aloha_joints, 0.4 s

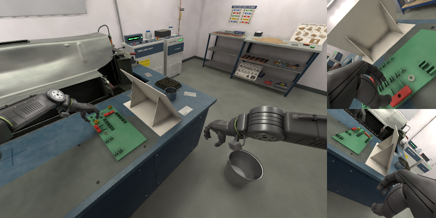R joints 121 70 -124 137 68 -50 45, 423 -186 934, 0 1 -100, 87 50 0, 28, tips 12 19 104, 20 59 105, 5 59 105, -8 34 56, -18 33 50. L joints 84 53 -98 53 127 -55 -59, 621 389 852, -1 -1 -100, -69 72 0, 28, tips 12 -19 104, 20 -60 105, 5 -60 105, -8 -34 56, -18 -33 50. Torso joints 652. Base. Head 0 40. Camera 139 0 1331, 76 0 -65, 0 -100 0
[1.470, 0.930, -1.702, 0.933, 2.212, -0.965, -1.034, 0.35, 0.012, -0.019, 0.104, 0.020, -0.060, 0.105, 0.005, -0.060, 0.105, -0.008, -0.034, 0.056, -0.018, -0.033, 0.050, 2.106, 1.223, -2.161, 2.390, 1.184, -0.875, 0.790, 0.34, 0.012, 0.019, 0.104, 0.020, 0.059, 0.105, 0.005, 0.059, 0.105, -0.008, 0.034, 0.056, -0.018, 0.033, 0.050, 0.652, 0.000, 0.000, 0.000, 0.001, 0.700]

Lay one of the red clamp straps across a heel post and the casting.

[1.416, 0.911, -1.683, 0.902, 2.217, -0.936, -1.070, 0.35, 0.012, -0.019, 0.104, 0.020, -0.059, 0.105, 0.005, -0.059, 0.105, -0.008, -0.034, 0.056, -0.017, -0.033, 0.050, 2.106, 1.222, -2.161, 2.389, 1.185, -0.874, 0.789, 0.35, 0.012, 0.019, 0.104, 0.020, 0.060, 0.105, 0.005, 0.059, 0.105, -0.008, 0.034, 0.055, -0.018, 0.033, 0.050, 0.652, 0.000, 0.000, 0.000, 0.003, 0.699]
